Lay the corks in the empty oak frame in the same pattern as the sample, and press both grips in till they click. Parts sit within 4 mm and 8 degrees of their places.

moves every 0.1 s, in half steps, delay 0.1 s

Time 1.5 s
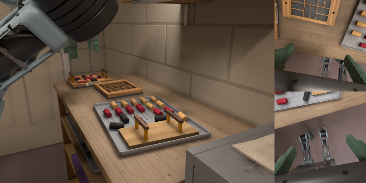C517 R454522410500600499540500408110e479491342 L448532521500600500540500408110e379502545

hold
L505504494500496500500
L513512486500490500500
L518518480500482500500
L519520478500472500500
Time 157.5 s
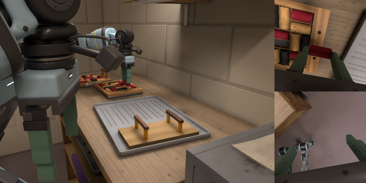C517 R472547324499600500502500400110e423522274 L482572530500600499542499409048e408529558

L443504577
L452506564500498500500
L466510544
L477512528
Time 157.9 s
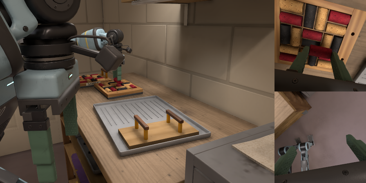C517 R472547324499600500502500400110e423522274 L470573546500600499544499410048e395532560

L491508513
hold
hold
hold
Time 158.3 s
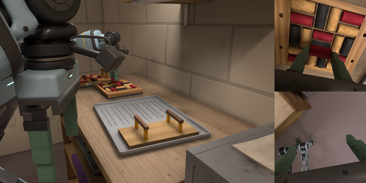C517 R472547324499600500502500400110e423522274 L469574548500600500544500410048e393532560

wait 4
L500516497
L498532499
L500536500
L500530500
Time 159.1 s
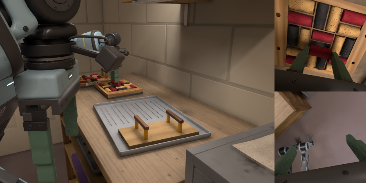C517 R472547324499600500502500400110e423522274 L468579548500600500544500410048e393532560

L498518499
hold
hold
hold
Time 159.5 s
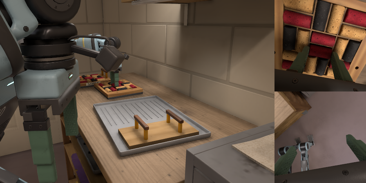C517 R472547324499600500502500400110e423522274 L468582548500600500544500410048e392533560

L502500501500500500510
L500500500500500500506
L500500500
hold
L500490500
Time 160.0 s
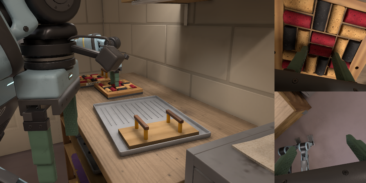C517 R472547324499600500502500400110e423522274 L468582548500600500544500410054e392533560

L501470498
L510452483500494500500
L523442457500486500500
L534448431500480500500
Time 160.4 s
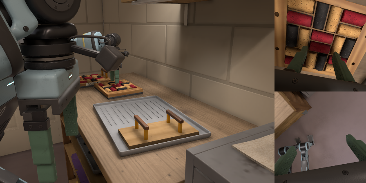C517 R472547324499600500502500400110e423522274 L469576547500600500546500411054e394532560

L544464414500472500500
Re499500502 L547482406500466500500e576478483
L549494404499464502500
L549496404500464500500
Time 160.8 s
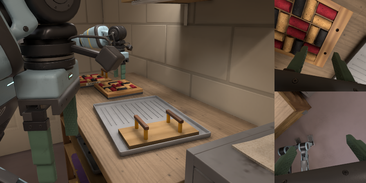C517 R472547324499600500502500400110e423522274 L479568527500600500565500424054e412527556

L550502403500464500500
L551502401498462499500
L550502403498462499500
L550500403500464500500e580480449
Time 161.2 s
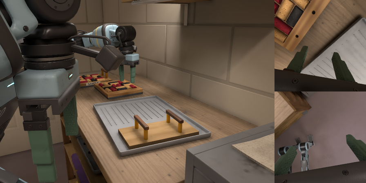C517 R472547324499600500502500400110e423521274 L489568509500600500581500442054e426525551

L549500404500464500500e576478446
L550500403498464499500
L550500403498464499500
L550500403500464500500
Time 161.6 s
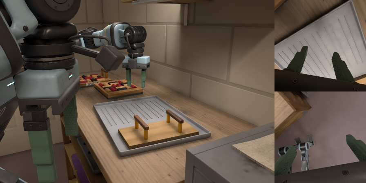C517 R472547324499600500502500400110e423521274 L501568485500600500595500469054e447521535

L549500404500464500500
L550500403498464499500
L551500404498464499500e553488412
L550500403500464500500
